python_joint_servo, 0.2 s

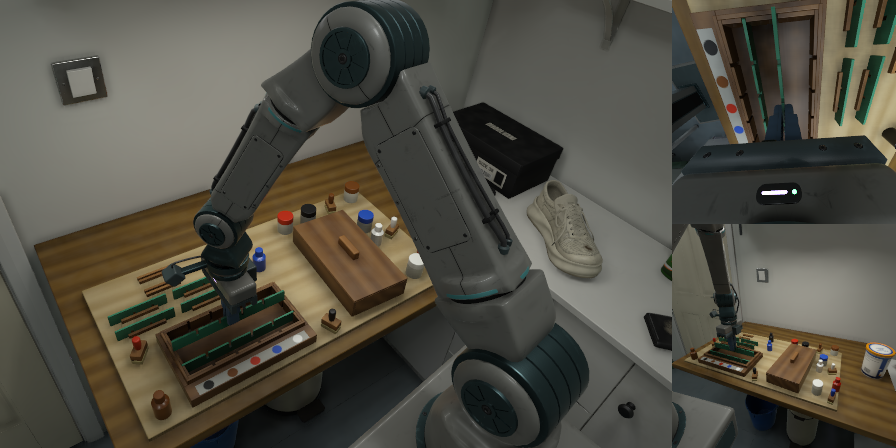R joints 0 39 14 116 -21 27 -53, 499 95 66, 0 0 -100, 99 -11 0, 2. Torso joints 566. Base. Camera -8 389 787, 52 -55 -65, -67 -74 9
arm.servo_j([-0.005, 0.689, 0.252, 2.030, -0.361, 0.465, -0.932])
arm.gripper.move(0.002)
torso.move(0.566)
base.move(0.000, 0.000, 0.000)

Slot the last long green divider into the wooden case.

arm.servo_j([-0.001, 0.695, 0.253, 2.028, -0.362, 0.460, -0.935])
arm.gripper.move(0.000)
